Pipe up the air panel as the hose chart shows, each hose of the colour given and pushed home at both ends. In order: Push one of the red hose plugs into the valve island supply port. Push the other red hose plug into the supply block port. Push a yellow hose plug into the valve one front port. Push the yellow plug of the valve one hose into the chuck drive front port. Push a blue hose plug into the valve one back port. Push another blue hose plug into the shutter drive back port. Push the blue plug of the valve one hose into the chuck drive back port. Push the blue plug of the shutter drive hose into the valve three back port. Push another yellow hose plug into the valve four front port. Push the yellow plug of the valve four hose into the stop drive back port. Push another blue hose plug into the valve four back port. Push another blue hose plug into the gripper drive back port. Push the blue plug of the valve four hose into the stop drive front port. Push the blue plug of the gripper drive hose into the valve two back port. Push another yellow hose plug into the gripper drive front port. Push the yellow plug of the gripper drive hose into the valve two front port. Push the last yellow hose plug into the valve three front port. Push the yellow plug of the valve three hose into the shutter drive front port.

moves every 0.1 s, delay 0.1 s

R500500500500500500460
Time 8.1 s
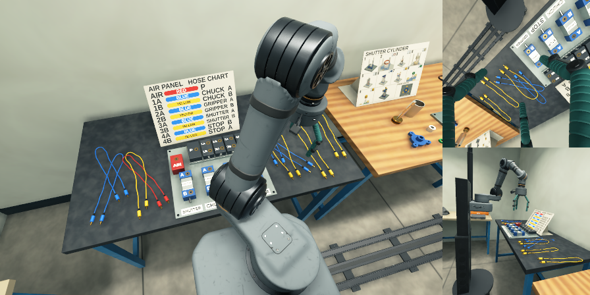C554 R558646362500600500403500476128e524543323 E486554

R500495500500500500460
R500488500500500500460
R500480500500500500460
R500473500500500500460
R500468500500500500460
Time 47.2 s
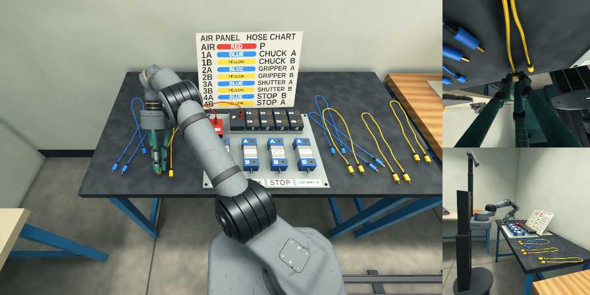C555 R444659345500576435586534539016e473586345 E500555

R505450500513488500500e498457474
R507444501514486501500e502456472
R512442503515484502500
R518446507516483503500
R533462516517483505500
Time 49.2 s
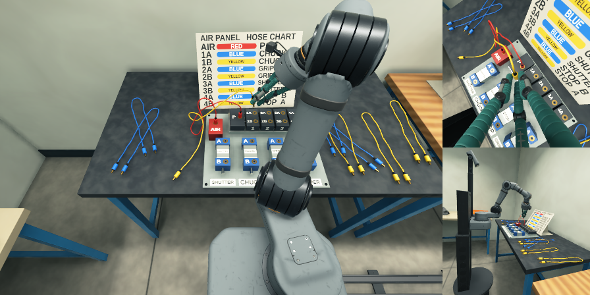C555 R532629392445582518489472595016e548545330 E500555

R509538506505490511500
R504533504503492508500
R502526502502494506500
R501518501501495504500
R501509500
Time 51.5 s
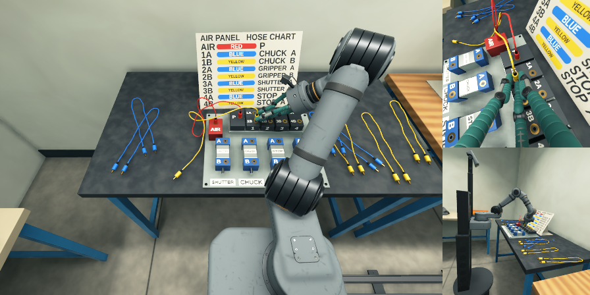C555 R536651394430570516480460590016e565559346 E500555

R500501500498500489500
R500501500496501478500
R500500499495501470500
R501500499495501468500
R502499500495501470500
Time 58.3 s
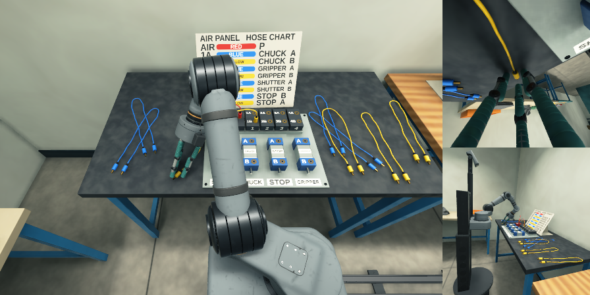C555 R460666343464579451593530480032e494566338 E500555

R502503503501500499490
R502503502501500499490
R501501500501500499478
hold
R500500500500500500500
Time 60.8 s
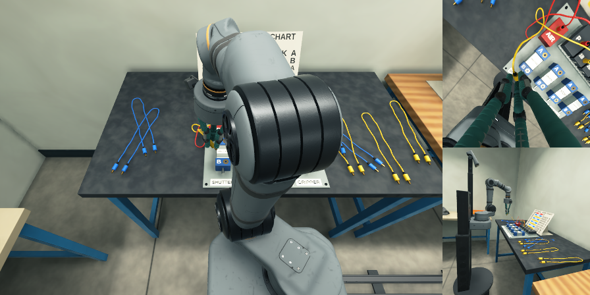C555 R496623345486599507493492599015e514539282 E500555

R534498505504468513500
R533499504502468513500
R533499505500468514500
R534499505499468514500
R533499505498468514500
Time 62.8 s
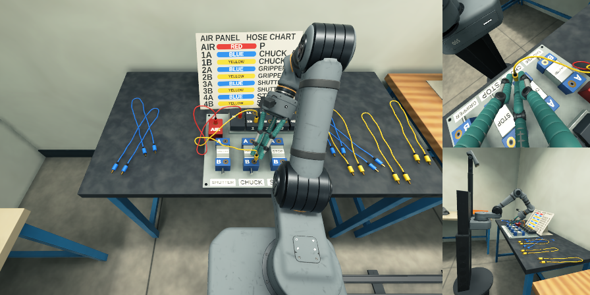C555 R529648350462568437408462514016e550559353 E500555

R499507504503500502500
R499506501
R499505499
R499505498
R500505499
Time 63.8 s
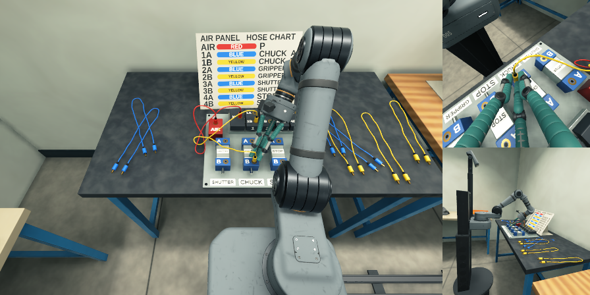C555 R529653351461569438409460513016e551561355 E500555

hold
R500501502511501494500
R500500501521501489500
R499499500527501485500
R500499501527501484500
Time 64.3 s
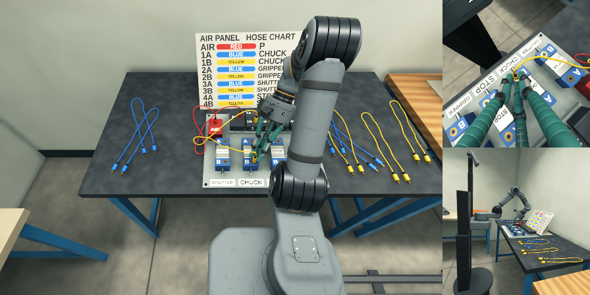C555 R529652351471587459404471506016e544548339 E500555

R500500503525501485500
R500501503521500487500
R500505503509500494500
R500509504498500502500
R501512504495499504500
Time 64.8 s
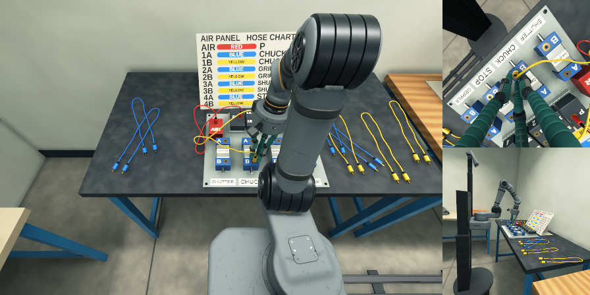C555 R529652351486597483401486502016e536540322 E500555

R500513503
R500510502502500499500
hold
R500506502
R500503502
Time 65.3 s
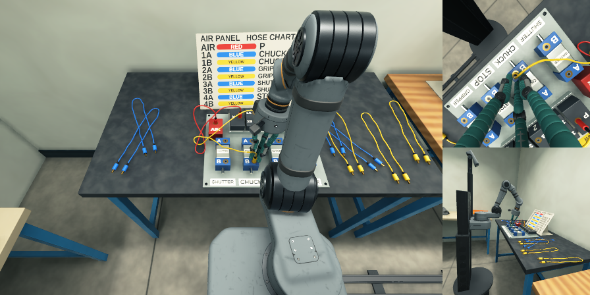C555 R529653351484597480401484502016e537541324 E500555

R500502502
hold
R500502502
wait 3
R500501502501500500510
hold
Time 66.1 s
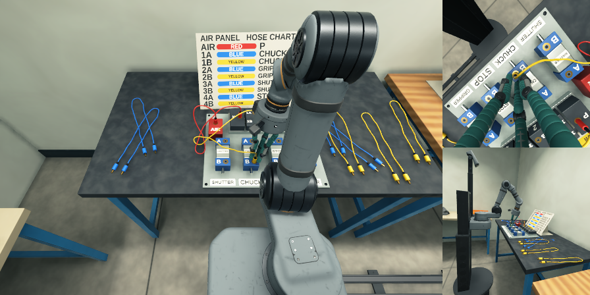C555 R529653351485597481401485501017e537541323 E500555

hold
hold
R500498500500500500505
R501491502
R501481503
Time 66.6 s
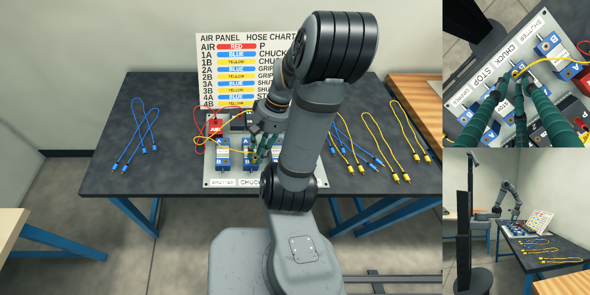C555 R529652351484597481401484501031e537541321 E500555

R500470503500502500500
R496461503500504499500
R487454501499507498500
R476454499498510497500
R461469497498512496500
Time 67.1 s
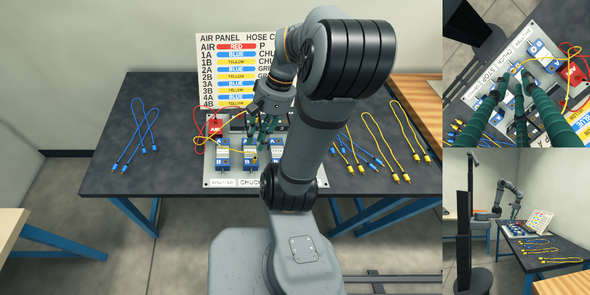C555 R524630352485597483402487512031e534538310 E500555

R447486495498512496500
R440497494498512497500
R440501494498512497500
R441501493498512497500
R440501493498513497500
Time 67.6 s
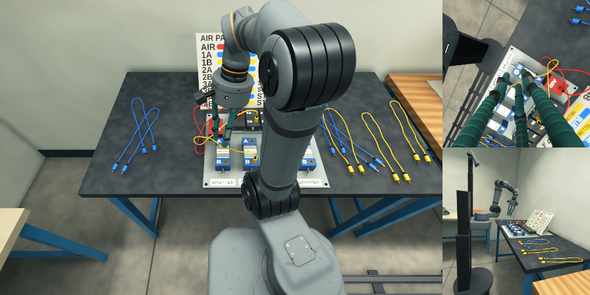C555 R493627350489598483406495534031e519539308 E500555

R440502494498513498500
R440502494498512498500
R441502494498512498500
R440502493499512498500
R440502493499512499500
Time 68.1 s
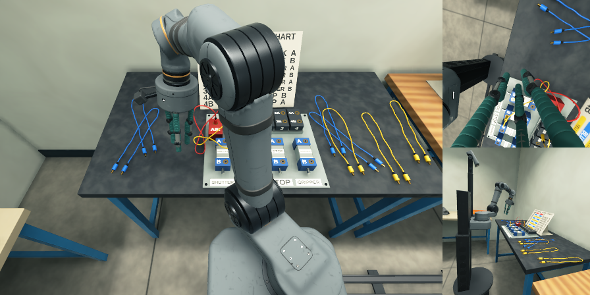C555 R461628346490598481417503555031e500542313 E500555

R440501494498512499500
R440502494498512499500
R441505495498512499500
R445516494497513499500
R452528495497513499500
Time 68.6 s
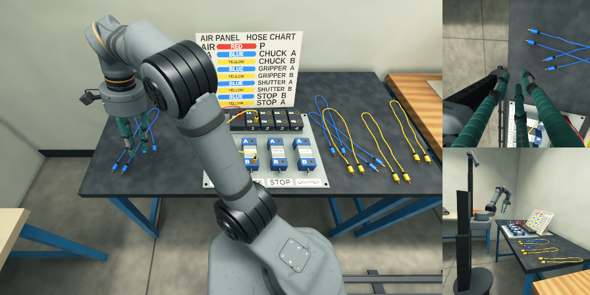C555 R429631343490597478432509572031e478552318 E500555

R466538498498511500500
R479542500499509500500
R487538500499507501500
R489531500499506501500
R493523501499505501500
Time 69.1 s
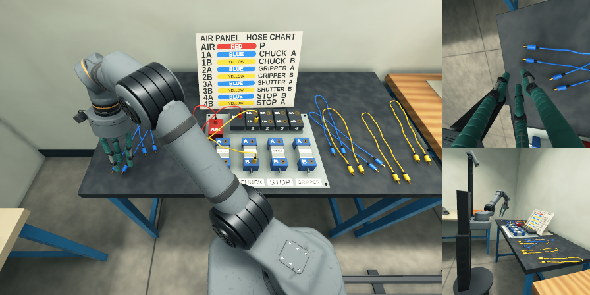C555 R417651341488596476444514582031e467563322 E500555

R496516501500503501500
R498508501
hold
R500500500500500500500
hold
hold
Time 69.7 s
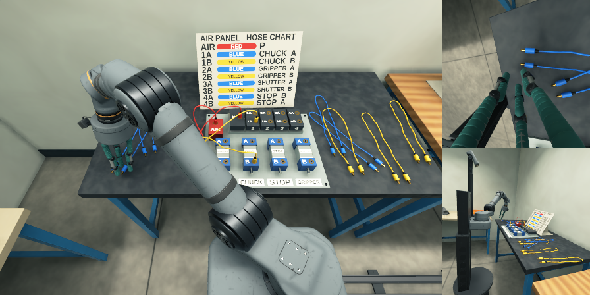C555 R415656341487596476446514583031e466564322 E500555

R497504503496500502500
R494508506492500505500
R493513510487500508500
R491515511484500509500
R491517511484500509500
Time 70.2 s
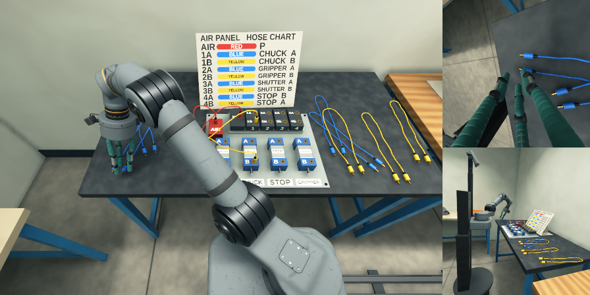C555 R412660345479589460444523580031e466575334 E500555

R492517509486501508500
R495516505492501505500
R498514502
R499509499
R499509499
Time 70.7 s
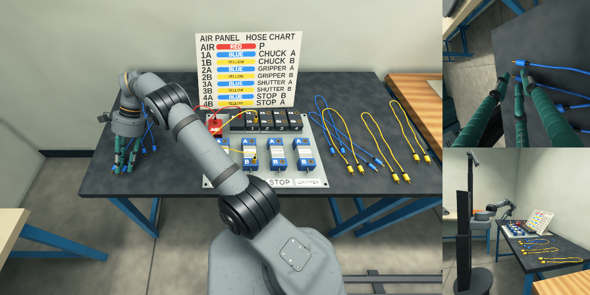C555 R410666348472581449443529577031e466589344 E500555

hold
hold
R498506500500500499490
R498504500500500499490
R498503500500500500490
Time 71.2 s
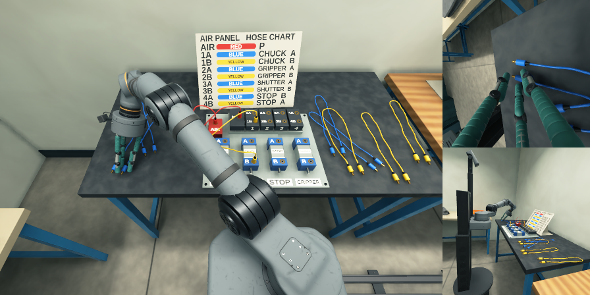C555 R410666348472581449443529577026e467589343 E500555

R499502498500500500474
hold
R500501499
hold
hold
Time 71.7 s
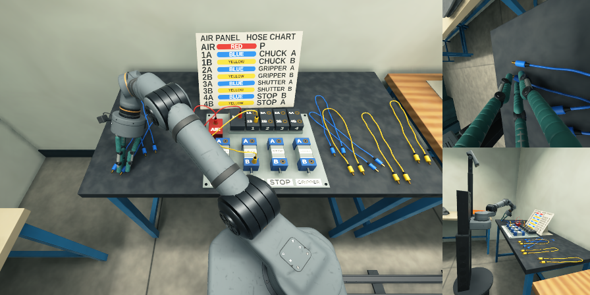C555 R410667347472581448443529577017e467588343 E500555

hold
R502491500500499500500
R504481500
R506469499500498500500
R510462497500497500500
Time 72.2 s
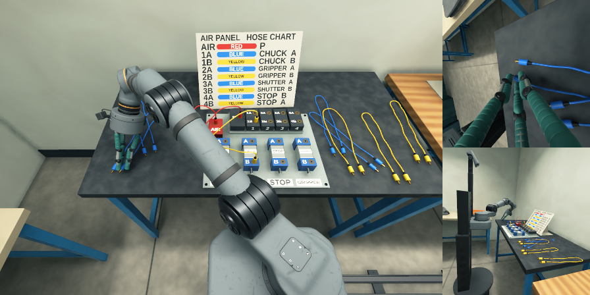C555 R411659347473581448442529576017e469584342 E500555

R524462494500493500500
R540468491499488499500
R551481488498485499500
R556494487498483499500
R557504486499483499500
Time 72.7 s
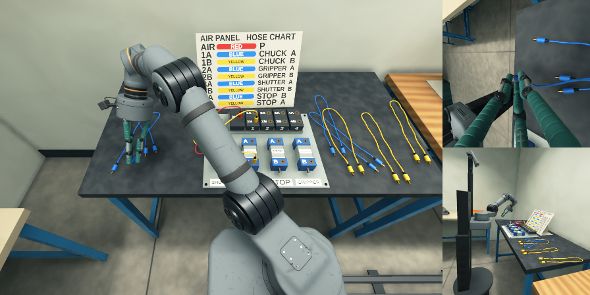C555 R433646343483581444427528563016e479568340 E500555

R554512487499484499500
R540525490499488499500e505498501
R525535494499492499500
R512537497500495499500
R506533499
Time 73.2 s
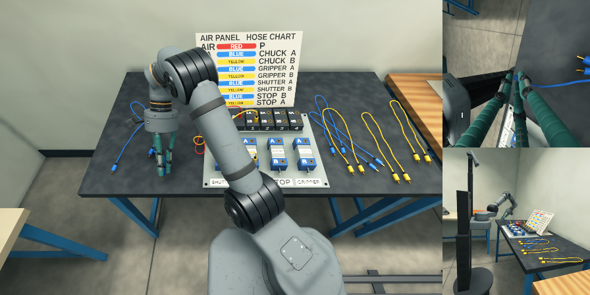C555 R451659338495580441417530547016e483567341 E500555

R504524500
R503517500501500500516
R501509500
hold
hold
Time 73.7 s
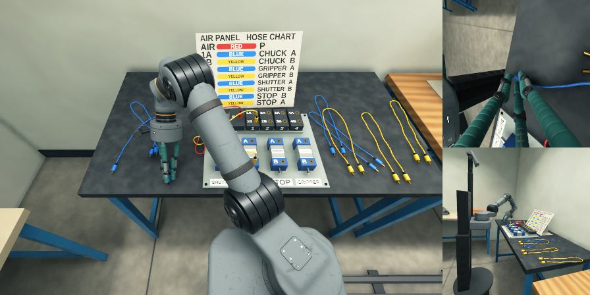C555 R452666338495581441417529547025e481570343 E500555

hold
hold
R500503500500499500497
hold
R499503500500500500496
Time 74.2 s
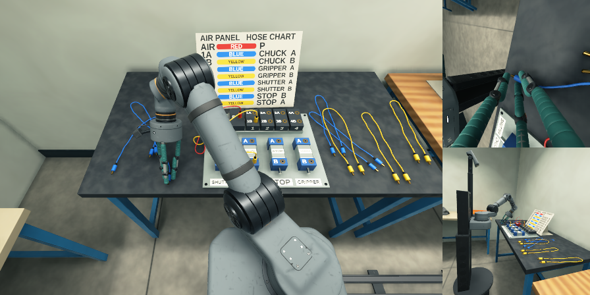C555 R452666338495581441416529547028e481570343 E500555

hold
hold
hold
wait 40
R500494499
R500485499502500500500
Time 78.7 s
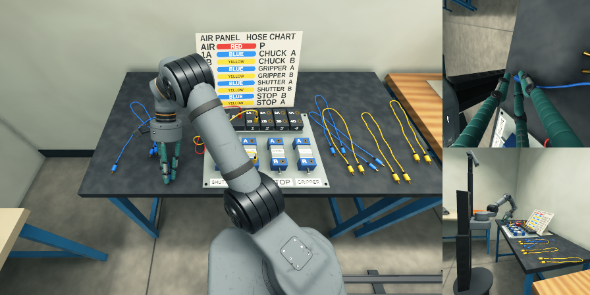C555 R452665338495581441417529547027e481569343 E500555

R500481499508503499503
R500483499515507499500
R500485498520510498500
R501487498524513496500
R501488498525515493500
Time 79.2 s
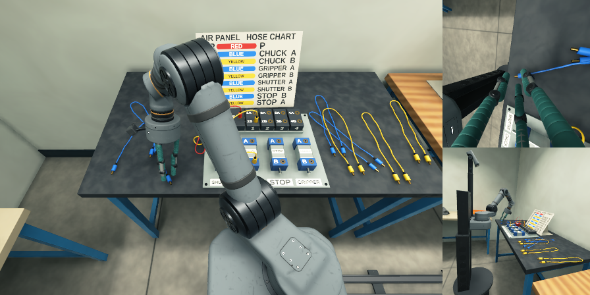C555 R452657337491595469426515566031e487551323 E500555

R500489498524517491500
R500491499519521491500
R501494500513526492500
R501497502506530494500
R501499503502532497500
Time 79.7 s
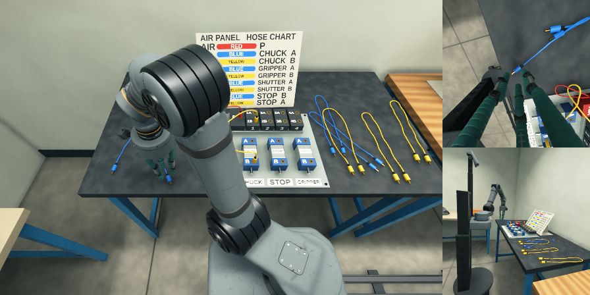C555 R453652337499600500463500593031e486544303 E500555

R502501503501533499500
R502501502500533499500
R501500502499533499500
R500500503498532497500
R500502502494530494500
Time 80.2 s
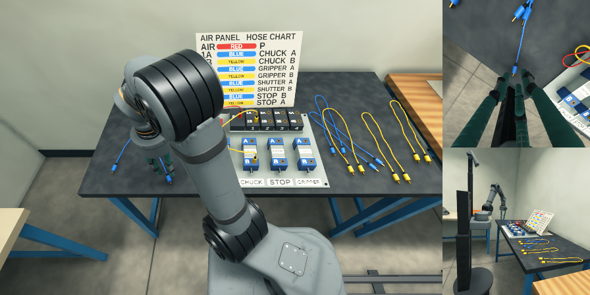C555 R453652338501600498524501597031e484545303 E500555

R499504501490527491500
R499505502486522490500
R498505501484517491500
R499505501485514493500
R499504500487511495500
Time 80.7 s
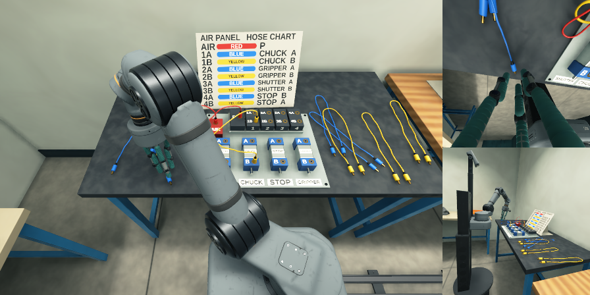C555 R453655339513595471561515578031e476556320 E500555

R499503500490508497500
R499502500493506498500
R500501500
hold
hold
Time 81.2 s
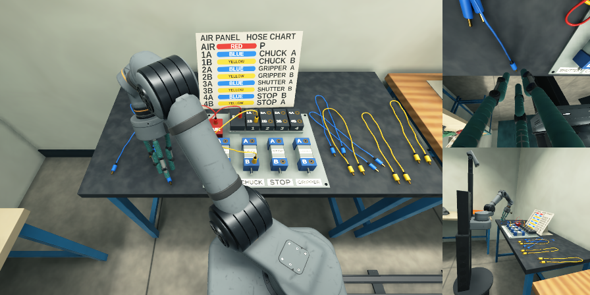C555 R452656339513591460569521570031e475561327 E500555

R500499499500497500500
R499499498500493500500
R498499496500491500500
R499499496500490500500
R499499497500492500500
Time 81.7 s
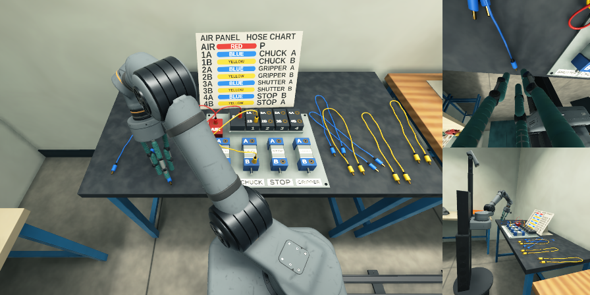C555 R452655337518591462559521578031e473561326 E500555

R499500498500495500500
R500500499500497500500
hold
hold
R500504500496500498500
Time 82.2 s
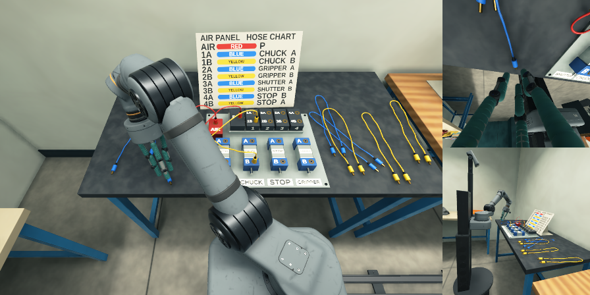C555 R452655337520591463555521581031e472561325 E500555

R500509500491501496500
R499514502486501493500
R500517502483501491500
R500518501484501492500
R500518501487501494500
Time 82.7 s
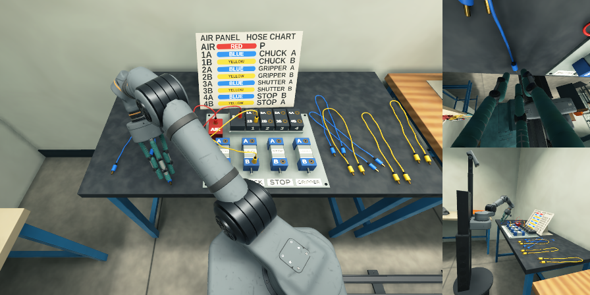C555 R452662337530576442560532573031e466584339 E500555

R499517500492501497500
R499515500
R500509499
hold
hold
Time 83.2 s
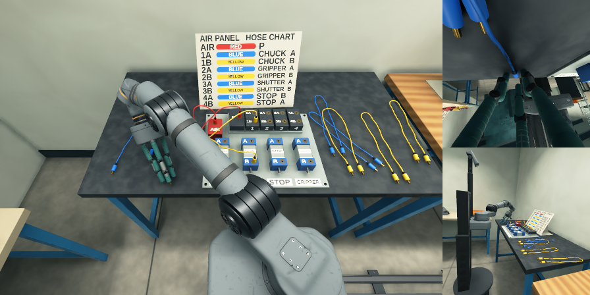C555 R451666338532571437562535570031e465594344 E500555

R499506502500500500490
R498504503500500500490
R498504504500500501490
R498503503500500501472
hold
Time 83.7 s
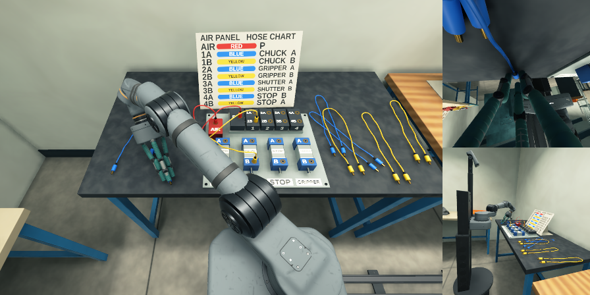C555 R451666338532570436562536570018e465596344 E500555

hold
hold
hold
R501491501502498501500
R502480501505497503500
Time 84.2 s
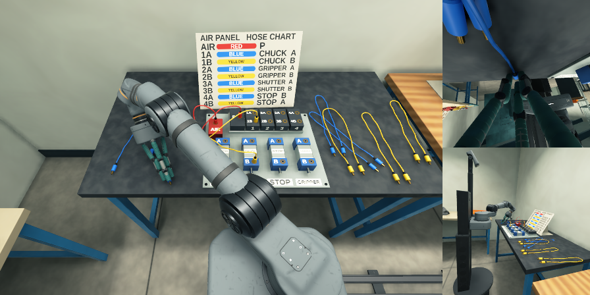C555 R451665338532571437561535571016e465593343 E500555

R503467501508495504500
R504457501510493505500
R505449502511491506500
R507443503512490508500
R513442507513488509500
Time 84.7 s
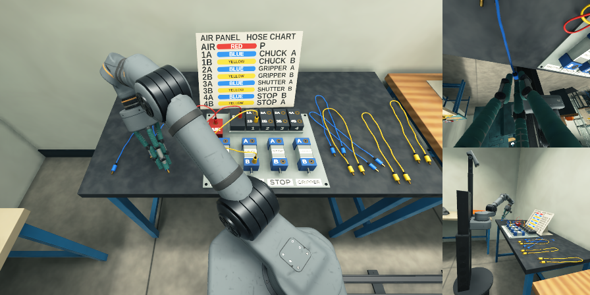C555 R454641340529586457546527584016e472565330 E500555

R520447512514487510500
R531464523514488511500
R543481533513488512500
R549492539512488513500
R549496540512488513500
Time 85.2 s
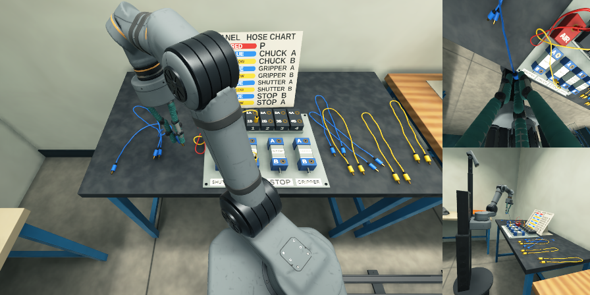C555 R472624354514598486521511597016e496544317 E500555

R548497539511489513500
R548498539511489514500
R548498540510489515500
R549498540509489515500
R548498540509489515500
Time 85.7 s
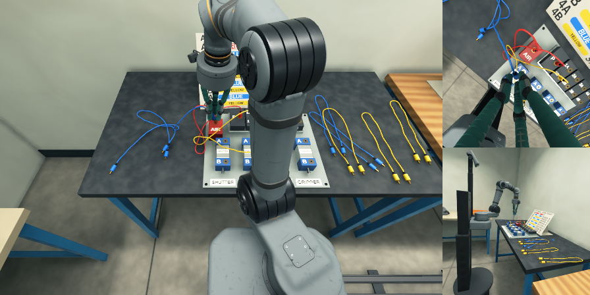C555 R498623375488599506499494600016e521540315 E500555

R548498540509489516500
R548498540508489517500
R548499541507489517500
R547505540507488518500
R543514537506488519500
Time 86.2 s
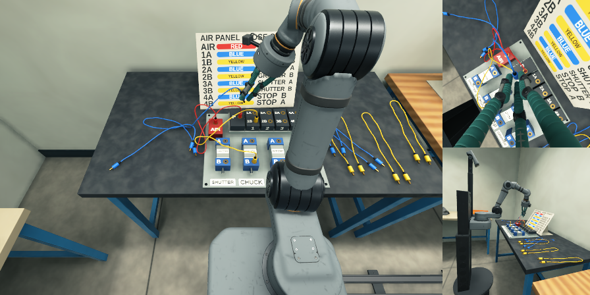C555 R525623396457589512482478596016e547544331 E500555

R532527528505489519500
R519539518504490516500
R508540510503493513500
R503534505502495510500
R502525502502496506500
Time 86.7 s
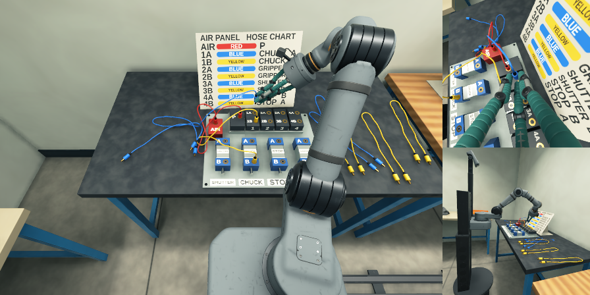C555 R536641406432573508474466590016e568561350 E500555

R501518501501497504500
R499509501
R499503500
hold
hold
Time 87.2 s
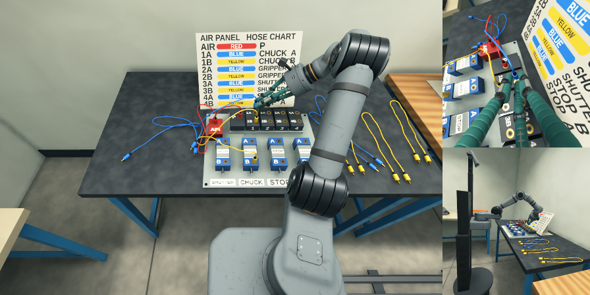C555 R536646406430571507473464589016e570564354 E500555

hold
hold
hold
hold
hold
hold
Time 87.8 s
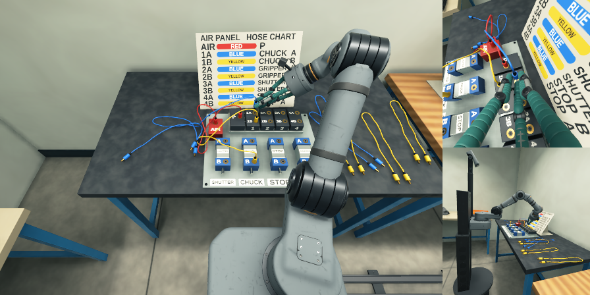C555 R536646406430571507473464589016e570564353 E500555

R500501500
R503504500
R505507499
R504507499
R501506500
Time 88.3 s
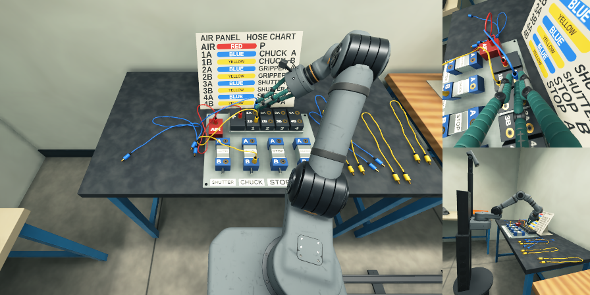C555 R537648406429571506472464589016e571566354 E500555

R499505500
R498505500
R499506500
R500505500
R501503500
